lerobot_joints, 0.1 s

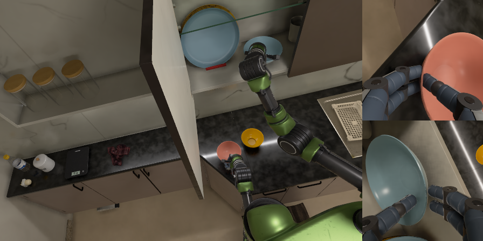R joints -37 81 65 -60 -87 -152, 731 60 683, 52 -27 -81, -74 33 -58, 15, tips 0 -17 145, 12 15 146, -12 16 147. L joints -3 -12 117 -6 -43 159, 531 249 88, 40 30 -87, 90 -33 30, 0, tips 0 5 145, 12 -7 146, -12 -8 146. Torso joints 702. Base. Camera -32 356 1474, 56 8 -83, -12 -98 -18
{"right_j1.pos": -37.2, "right_j2.pos": 80.9, "right_j3.pos": 64.9, "right_j4.pos": -59.6, "right_j5.pos": -87.3, "right_j6.pos": -151.8, "right_grip.pos": 12, "right_thumb_x.pos": 0.0, "right_thumb_y.pos": -16.8, "right_thumb_z.pos": 145.0, "right_index_x.pos": 11.5, "right_index_y.pos": 15.5, "right_index_z.pos": 146.5, "right_middle_x.pos": -11.5, "right_middle_y.pos": 15.8, "right_middle_z.pos": 146.7, "left_j1.pos": -3.4, "left_j2.pos": -12.5, "left_j3.pos": 117.3, "left_j4.pos": -6.1, "left_j5.pos": -43.1, "left_j6.pos": 159.3, "left_grip.pos": 0, "left_thumb_x.pos": 0.0, "left_thumb_y.pos": 5.2, "left_thumb_z.pos": 144.7, "left_index_x.pos": 11.5, "left_index_y.pos": -7.0, "left_index_z.pos": 146.0, "left_middle_x.pos": -11.5, "left_middle_y.pos": -8.0, "left_middle_z.pos": 146.1, "t1.pos": 702.4, "forward.pos": 0.0, "left.pos": 0.0, "turn_left.pos": 0.0}

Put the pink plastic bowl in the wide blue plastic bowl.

{"right_j1.pos": -37.5, "right_j2.pos": 81.9, "right_j3.pos": 64.4, "right_j4.pos": -59.8, "right_j5.pos": -87.7, "right_j6.pos": -152.1, "right_grip.pos": 12, "right_thumb_x.pos": 0.0, "right_thumb_y.pos": -16.6, "right_thumb_z.pos": 144.9, "right_index_x.pos": 11.5, "right_index_y.pos": 14.7, "right_index_z.pos": 146.2, "right_middle_x.pos": -11.5, "right_middle_y.pos": 16.0, "right_middle_z.pos": 146.6, "left_j1.pos": -3.5, "left_j2.pos": -12.7, "left_j3.pos": 124.5, "left_j4.pos": -5.6, "left_j5.pos": -50.1, "left_j6.pos": 158.5, "left_grip.pos": 0, "left_thumb_x.pos": 0.0, "left_thumb_y.pos": -14.2, "left_thumb_z.pos": 133.1, "left_index_x.pos": 11.5, "left_index_y.pos": 7.7, "left_index_z.pos": 138.7, "left_middle_x.pos": -11.5, "left_middle_y.pos": 7.8, "left_middle_z.pos": 138.2, "t1.pos": 702.4, "forward.pos": 0.0, "left.pos": 0.0, "turn_left.pos": 0.0}
